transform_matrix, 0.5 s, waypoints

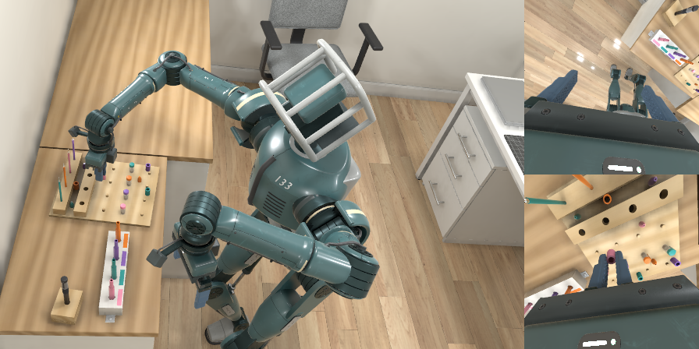R 467 -346 119, 0 0 -100, -57 -82 0, 14. L 439 253 451, 0 0 -100, 0 -100 0, 110. Base. Camera 735 791 1428, -41 -55 -72, -89 42 19
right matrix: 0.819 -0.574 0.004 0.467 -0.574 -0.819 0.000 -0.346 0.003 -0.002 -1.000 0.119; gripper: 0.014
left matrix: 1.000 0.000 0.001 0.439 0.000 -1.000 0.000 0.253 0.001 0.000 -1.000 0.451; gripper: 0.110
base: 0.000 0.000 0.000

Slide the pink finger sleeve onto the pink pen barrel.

right matrix: 0.881 -0.473 0.003 0.499 -0.473 -0.881 -0.002 -0.168 0.003 0.000 -1.000 0.173; gripper: 0.000
left matrix: 1.000 0.000 0.001 0.440 0.000 -1.000 0.000 0.254 0.001 0.000 -1.000 0.451
